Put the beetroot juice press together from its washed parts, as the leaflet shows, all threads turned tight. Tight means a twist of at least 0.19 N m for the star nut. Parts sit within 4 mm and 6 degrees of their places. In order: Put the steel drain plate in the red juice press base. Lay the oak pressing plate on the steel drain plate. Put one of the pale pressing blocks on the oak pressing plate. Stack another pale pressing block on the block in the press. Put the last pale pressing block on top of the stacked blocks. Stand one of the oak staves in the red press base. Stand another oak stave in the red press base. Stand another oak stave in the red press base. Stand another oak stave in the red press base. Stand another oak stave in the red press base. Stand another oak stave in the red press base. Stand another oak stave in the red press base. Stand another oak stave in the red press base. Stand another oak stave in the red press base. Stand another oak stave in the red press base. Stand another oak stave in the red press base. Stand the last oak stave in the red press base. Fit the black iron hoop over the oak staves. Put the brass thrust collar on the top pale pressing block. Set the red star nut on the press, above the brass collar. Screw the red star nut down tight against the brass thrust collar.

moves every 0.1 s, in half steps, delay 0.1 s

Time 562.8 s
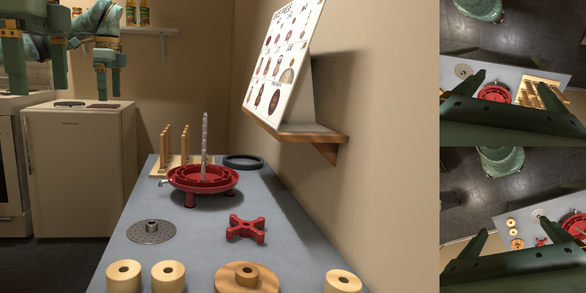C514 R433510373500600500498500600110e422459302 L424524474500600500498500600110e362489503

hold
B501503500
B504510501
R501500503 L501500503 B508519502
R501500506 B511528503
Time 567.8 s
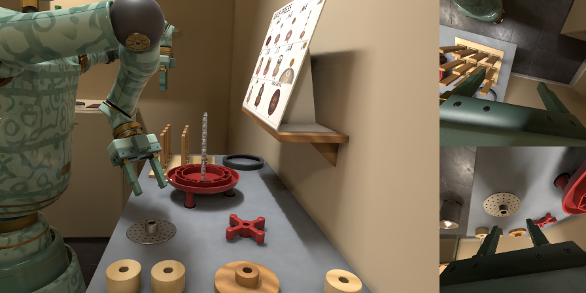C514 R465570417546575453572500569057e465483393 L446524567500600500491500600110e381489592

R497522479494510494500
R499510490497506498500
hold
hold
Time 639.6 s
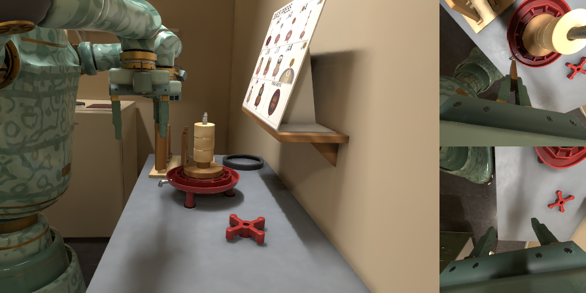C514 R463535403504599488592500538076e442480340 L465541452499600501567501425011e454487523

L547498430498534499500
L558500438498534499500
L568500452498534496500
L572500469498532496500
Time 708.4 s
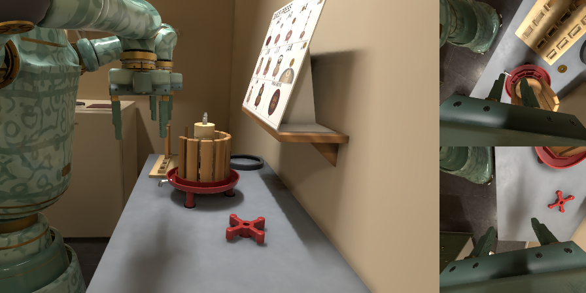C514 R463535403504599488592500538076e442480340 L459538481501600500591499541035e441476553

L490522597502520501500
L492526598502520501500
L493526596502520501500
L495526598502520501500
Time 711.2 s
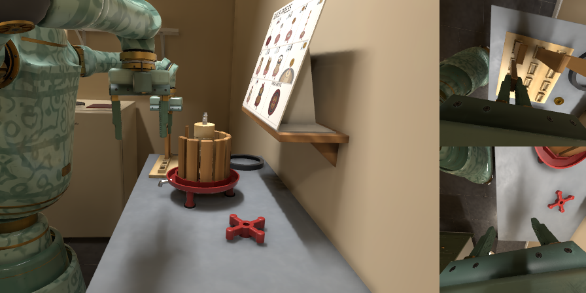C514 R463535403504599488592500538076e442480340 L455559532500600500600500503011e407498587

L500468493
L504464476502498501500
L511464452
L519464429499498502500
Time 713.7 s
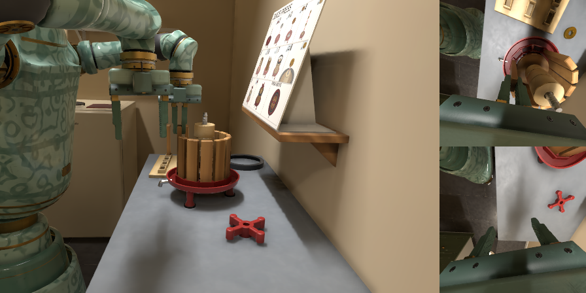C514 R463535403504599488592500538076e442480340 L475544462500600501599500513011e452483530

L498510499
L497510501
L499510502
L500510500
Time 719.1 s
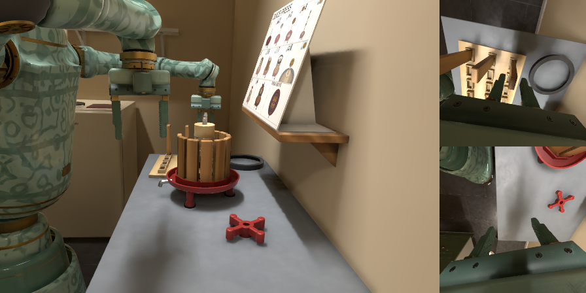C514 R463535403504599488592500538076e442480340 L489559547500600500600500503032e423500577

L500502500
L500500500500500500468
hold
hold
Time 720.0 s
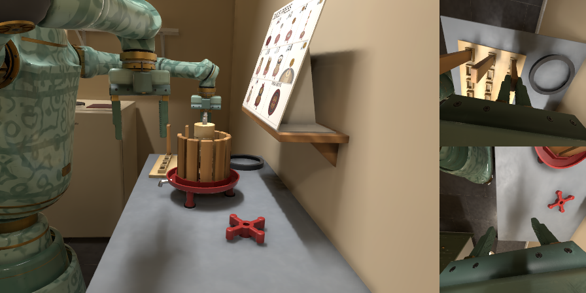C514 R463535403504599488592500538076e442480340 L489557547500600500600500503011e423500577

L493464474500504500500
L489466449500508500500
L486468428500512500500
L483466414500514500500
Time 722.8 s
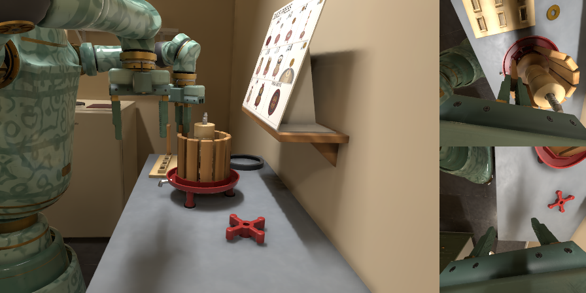C514 R463535403504599488592500538076e442480340 L476545470500600500593500462011e451490538

L500510500
L499510502
L499510502
L499510502
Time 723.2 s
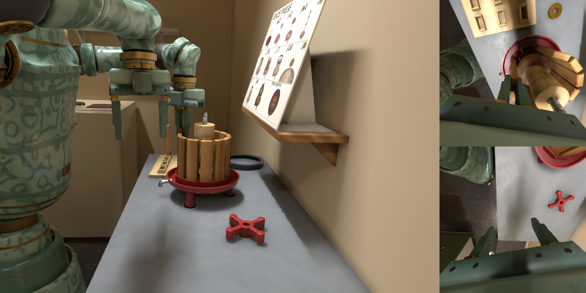C514 R463535403504599488592500538076e442480340 L476548470500600499593500462011e451492538

L500510500
L500510500
L499510502
L499508502
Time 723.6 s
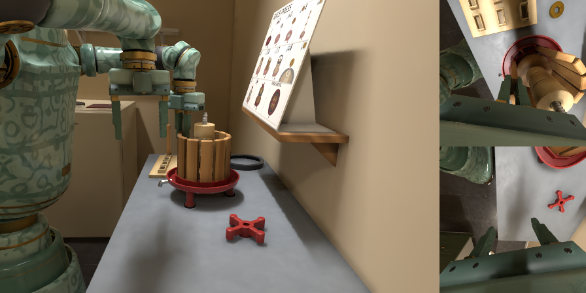C514 R463535403504599488592500538076e442480340 L476550470500600499593500462011e451493538

L499504502503500499500
hold
hold
hold
L500500500500500500500
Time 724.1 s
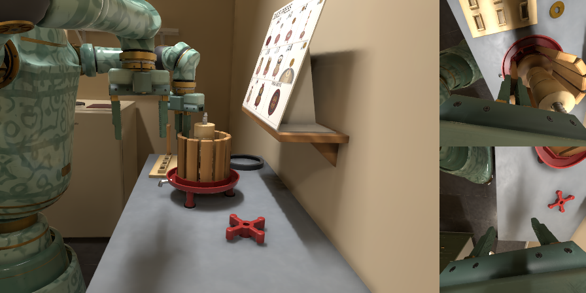C514 R463535403504599488592500538076e442480340 L476550470500600500592500462011e451493538

hold
hold
hold
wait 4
L500498500500500500521
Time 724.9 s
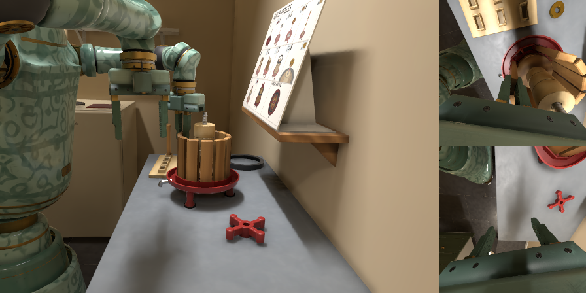C514 R463535403504599488592500538076e442480340 L476550470500600500592500462011e452493538

hold
hold
hold
hold
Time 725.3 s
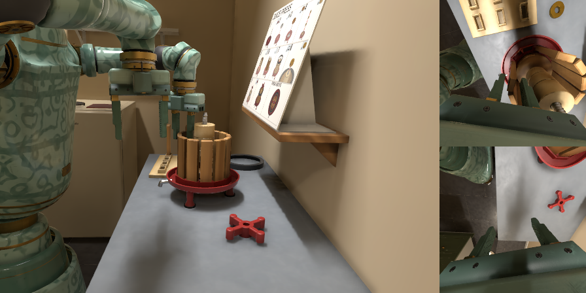C514 R463535403504599488592500538076e442480340 L476550470500600500592500462032e452493538

L499490502
L498478503
L499464509501498498500
L497456519501496498500
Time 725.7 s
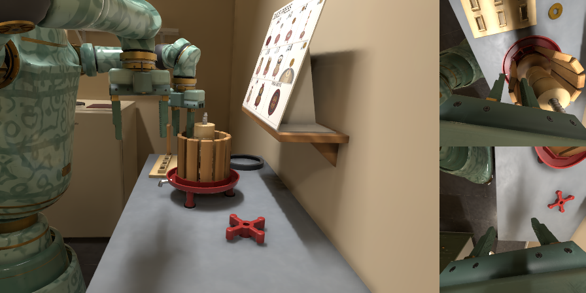C514 R463535403504599488592500538076e442480340 L476545471501600500593499463032e451490539

L496462545500494500500
L495472572500490500500
L494482588500486500500
L494490595502484501500
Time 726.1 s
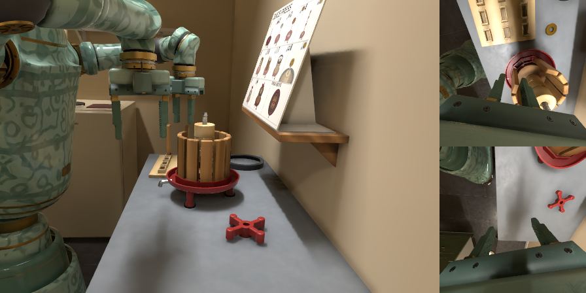C514 R463535403504599488592500538076e442480340 L475539485501600500595499470032e445486551

L495498600502484501500
L495508600502486501500
L494518599502486501500
L495522598502484501500
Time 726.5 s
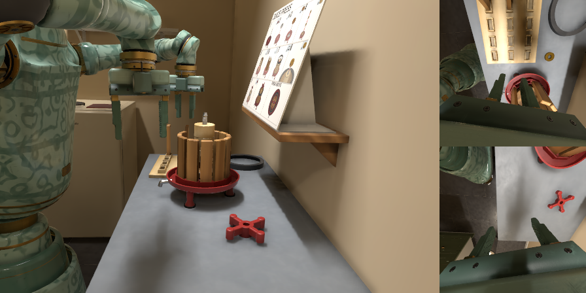C514 R463535403504599488592500538076e442480340 L474541507501600500598499481032e434488567

L495524598500484500500
L493528596500484500500
L493528596502486501500
L494526595502486501500
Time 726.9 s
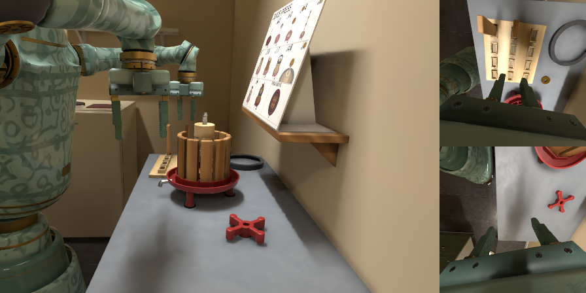C514 R463535403504599488592500538076e442480340 L473547529500600500600500493032e421493579

L496524589502486501500
L495522579500488500500
L495516557501490498500
L497508534
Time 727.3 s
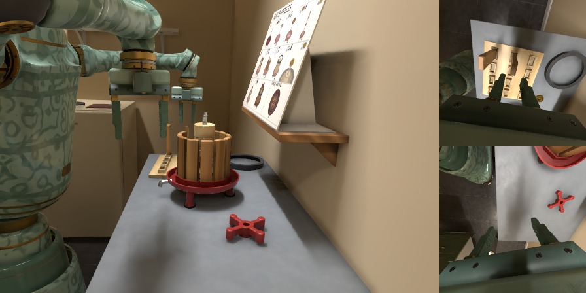C514 R463535403504599488592500538076e442480340 L472552545500600500600500502032e411497585

L499502516
hold
hold
hold
L499506497500498500500
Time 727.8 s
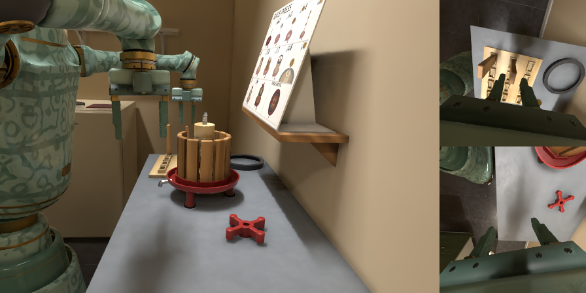C514 R463535403504599488592500538076e442480340 L471552548500600500600500503032e410497585

L501516496
L501524496
L499528497
L498526499
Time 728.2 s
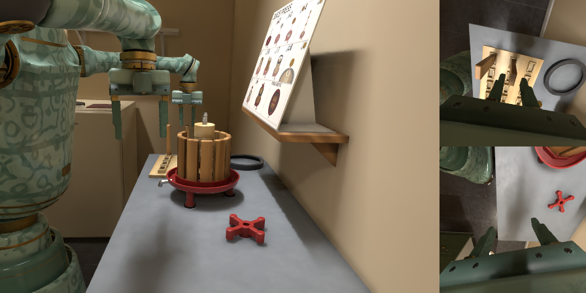C514 R463535403504599488592500538076e442480340 L472556547500600500600500503032e411499585

L498518499
L500508500500500500500
hold
L498500499
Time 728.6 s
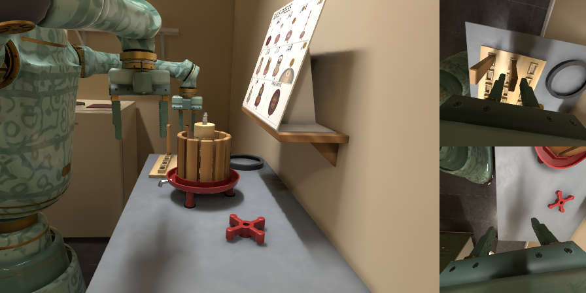C514 R463535403504599488592500538076e442480340 L472560547500600500600500503032e411500585

L498500499500500500468
hold
hold
hold
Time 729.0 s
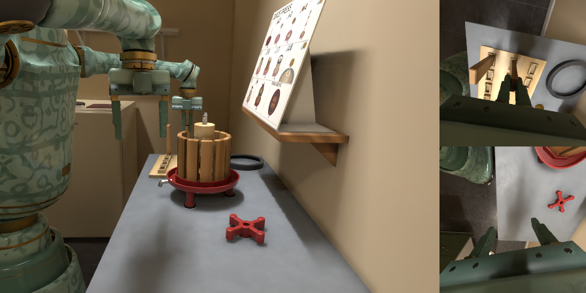C514 R463535403504599488592500538076e442480340 L472560547500600500600500503011e411500585

L500496500
L500484500
L499472497
L500466486500506500500
L504466469500512500500
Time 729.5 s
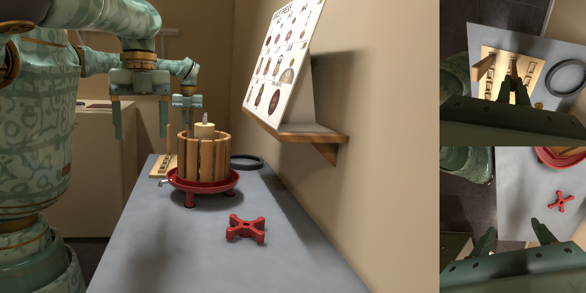C514 R463535403504599488592500538076e442480340 L472556546500600500600500503011e411498585

L508468445500520500500
L514470422500530500500
L515470409500534500500
L516466405500536500500
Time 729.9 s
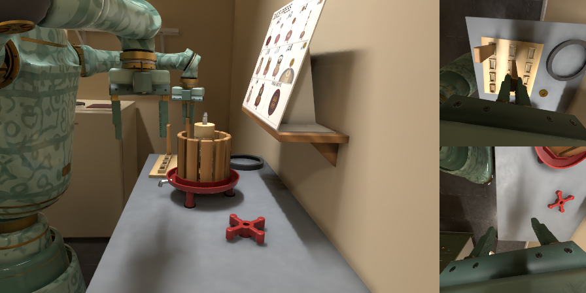C514 R463535403504599488592500538076e442480340 L474549532500600501599500484011e422495578

L516466405500536500500
L516468405500536500500
L517468403498536499500
L516468405498534499500
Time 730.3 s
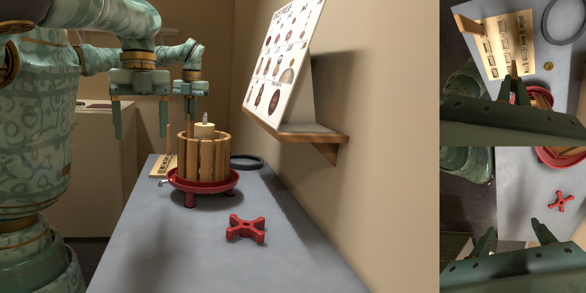C514 R463535403504599488592500538076e442480340 L478542511500600501591501458011e436491565

L515472409498534499500
L515478414498536499500
L514492422500536500500
L510506435500534500500
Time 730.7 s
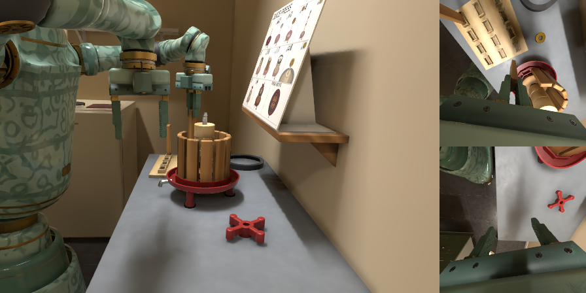C514 R463535403504599488592500538076e442480340 L482537491500600501576500435011e446489550

L505520450498528499500
L499528466498520499500
L493526474498510499500
L491520477
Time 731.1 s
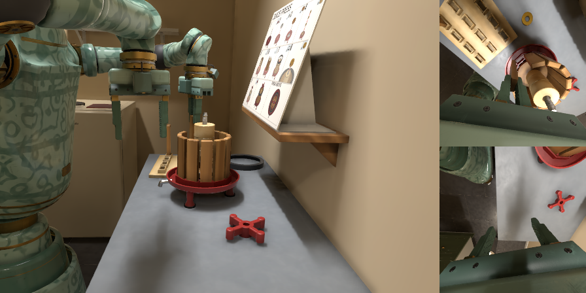C514 R463535403504599488592500538076e442480340 L483541481500600500562501421011e449494544

L492510487
hold
hold
hold
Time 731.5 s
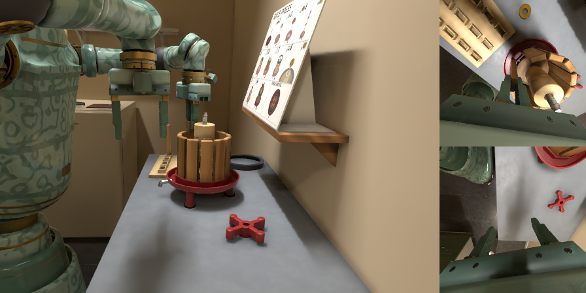C514 R463535403504599488592500538076e442480340 L482543479500600500562500421011e450494543

L498498499
L496500495
L496502492
L496504492
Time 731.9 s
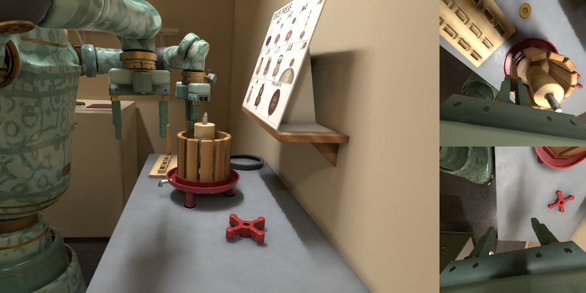C514 R463535403504599488592500538076e442480340 L482544478500600500562500421011e450494542

L496506495
L498508499
L499510502
L499510502
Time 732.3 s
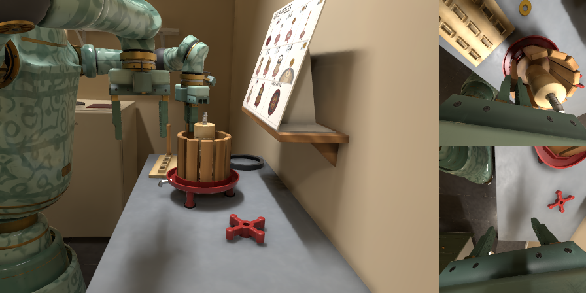C514 R463535403504599488592500538076e442480340 L481546477500600500562500421011e450496542

L498510499
L500510500
L499510502
L499510502
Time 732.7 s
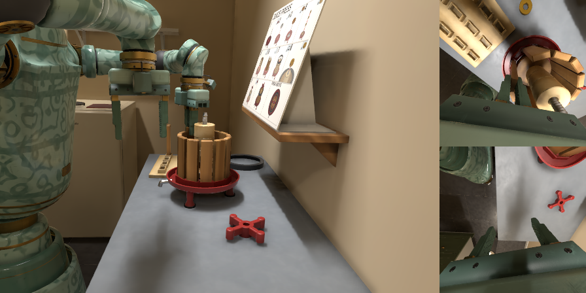C514 R463535403504599488592500538076e442480340 L481548477500600500562500421011e450498542

L500510500
L500510500
L500510500
hold
